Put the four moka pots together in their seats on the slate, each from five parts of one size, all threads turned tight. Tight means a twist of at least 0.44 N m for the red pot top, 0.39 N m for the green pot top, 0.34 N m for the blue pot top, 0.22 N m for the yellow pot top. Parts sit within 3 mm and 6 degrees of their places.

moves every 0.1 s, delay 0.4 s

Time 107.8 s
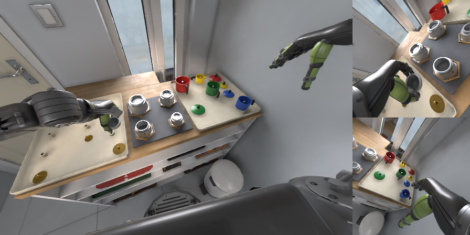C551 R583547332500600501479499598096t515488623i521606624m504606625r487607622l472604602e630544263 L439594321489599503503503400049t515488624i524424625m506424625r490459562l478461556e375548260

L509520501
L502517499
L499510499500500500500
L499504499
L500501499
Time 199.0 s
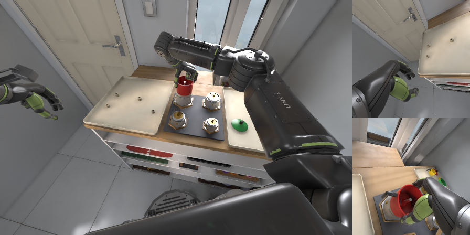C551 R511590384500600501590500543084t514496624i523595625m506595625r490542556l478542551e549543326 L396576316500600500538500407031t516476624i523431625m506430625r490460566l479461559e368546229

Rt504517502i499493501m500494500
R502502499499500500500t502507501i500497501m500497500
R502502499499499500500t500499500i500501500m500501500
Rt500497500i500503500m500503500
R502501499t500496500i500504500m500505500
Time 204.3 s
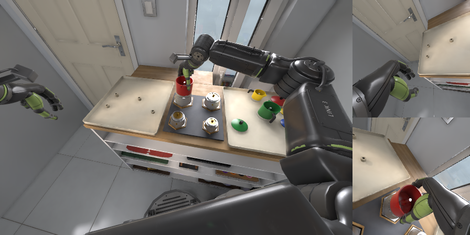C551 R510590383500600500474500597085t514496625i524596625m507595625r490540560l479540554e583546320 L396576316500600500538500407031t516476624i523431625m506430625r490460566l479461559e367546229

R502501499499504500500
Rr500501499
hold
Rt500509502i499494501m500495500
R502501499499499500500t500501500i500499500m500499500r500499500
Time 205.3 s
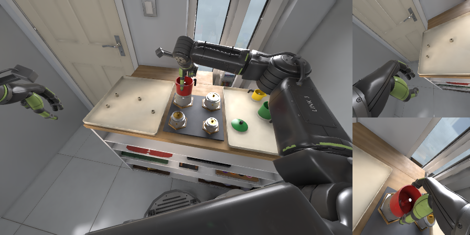C551 R511590384500600501529499596087t515494624i524596625m506595626r490542556l478542551e572544323 L396576316500600500538500407031t516476624i523431625m506430625r490460566l479461559e367546229

R501484499500495500500r500499506l501499504e503490498
R501478499500490500500t500499500
R501484499500486500500r500500504l500500502
R501492499500480501500
R501498499500471501500r500500502l500500502
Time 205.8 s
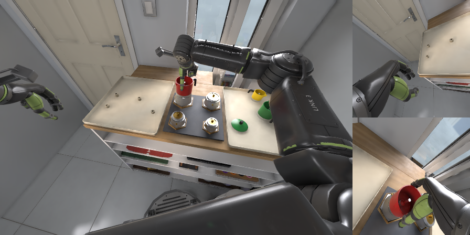C551 R511588383501600500527500596096t515488623i524605624m507606626r490541560l478540554e572543323 L396576316500600500538500407031t516476624i523431625m506430625r490460566l479461559e367546228

R502499500500470500500
R502498499500479500500l500500502
R501499499500484501500
R500499499500476501500e509504497
R501503499500471500500l501499501
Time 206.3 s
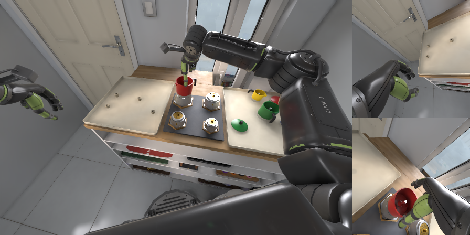C551 R511583384500600500489500599096t515487623i524606624m507606626r490541565l478540558e579542321 L396576316500600500538500407031t516476624i523431625m506430625r490460566l479461559e367546228

R501512499500477500500
R501519499500485500500
R501515500500492500500
R501507499500496501500
hold
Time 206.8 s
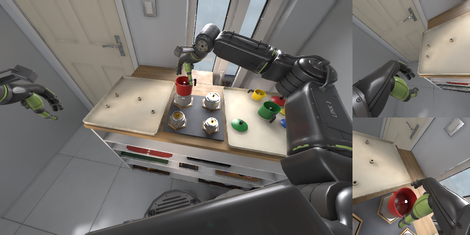C551 R510584384501600501449500586096t515487623i524606624m507606626r490540566l479539560e585545319 L396576316500600500538500407031t516476624i523431625m506430625r490460566l479461559e367546228

R501500498500500500500
R501499499
hold
hold
R501498499500501500500t500505502i500495501m500496500
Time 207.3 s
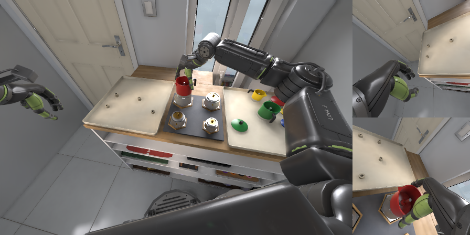C551 R510590383500600500439500579096t515487623i524606624m507606626r490540566l479539560e586549319 L396576316500600500538500407031t516476624i523431625m506430625r490460566l479461559e367546228

R501498499500502500500t500514501i500485501m500488499
R500498499500502500500t500513501i500485501m500489500
R500499499500503500500t500501500i500492500m500488500
R501499499500510500500t500505502i499498501m500499501
R501499499500521500500t501518502i499494501m500496500r500500498l500501498e496492501
R502501499500534500500t502532502i498488502m499491500r500500497l501500497
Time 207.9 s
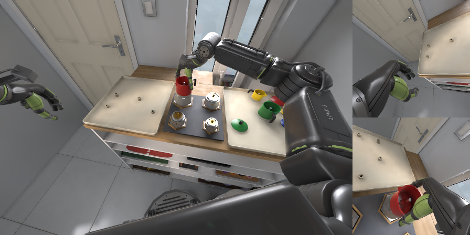C551 R510590383500600500441500581093t515493624i524599625m507602625r490540566l479539560e586549319 L396576316500600500538500407031t516476624i523431625m506430625r490460566l479461559e367546228

R502502499500545499500t502533500i498485501m499488499l501500497
R501502500500550499500i498482501m500485499r500500497l501500497
R502502501500551499500m500485499r500500497
R502502500500551499500l500500498e456496511
R503502499500550499500r500500497l500500498
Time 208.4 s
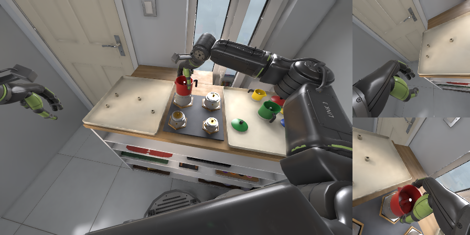C551 R510589383500600500468500595083t515498625i524596625m506596626r490540564l479539558e584546320 L396576316500600500538500407031t516476624i523431625m506430625r490460566l479461559e367546229

R503503499500546500500
R502503499500540500500t503531500i498484501r500500497l500501498e459500503
R502503498499532499500e465495500
R503503498499526499500
R502503498499519500500t505531500r499501499l500501499
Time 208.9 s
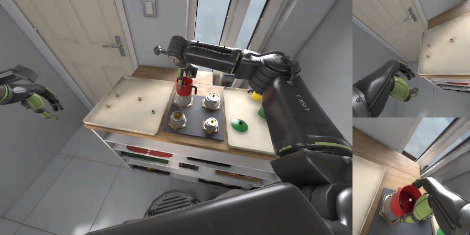C551 R510590384500600501556499583082t515498625i524595625m506595625r491540560l479539555e564545325 L396576316500600500538500407031t516476624i523431625m506430625r490460566l479461559e368546229

R502503498499514500500
R503503497499509500500t509530500l500501499
Rt512530500i496484501r500501499l500501499
hold
Rt514530500i495483501m497485499r500501499
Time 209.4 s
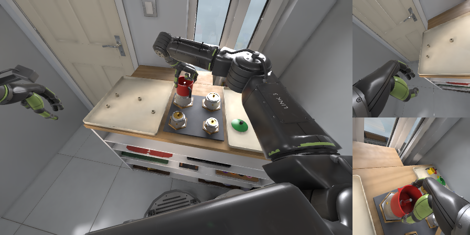C551 R511590384500600501591499542082t511498624i526595625m507596625r490540558l479540552e548544325 L396576316500600500538500407031t516476624i523431625m506430625r490460566l479461559e368546229

hold
R503503498499506500500
R503503498499510500500t514531500i494483501r500501499
R503503498499511500500
R503503497499509500500
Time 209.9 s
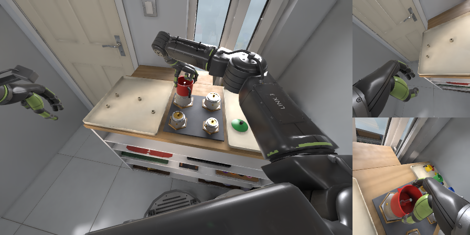C551 R511590384500600501593499536082t511498624i527595625m508596625r490542556l478542551e547544325 L396576316500600500538500407031t516476624i523431625m506430625r490460566l479461559e368546228

R503503497499507501500
Rt515531500
hold
hold
R503502497498503500500t512523501i496487501m498489500
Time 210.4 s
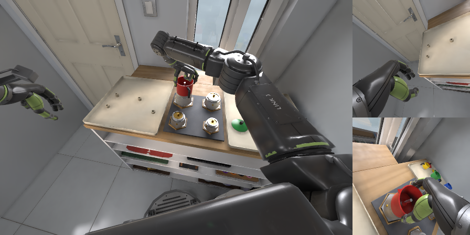C551 R511590384501600502596498528082t513498624i526594625m507596625r490543556l478542551e543544325 L396576316500600500538500407031t516476624i523431625m506430625r490460566l479461559e368546228

Rt504508501i498496500m499496500
R503502497499503501500t499499500i500501500m500501500
Rt499497500i500503500m500503500
R502500497t499496500i500505500m500505500
R501497498t501493499i498505500m500508500r500500503l500498504e496495498
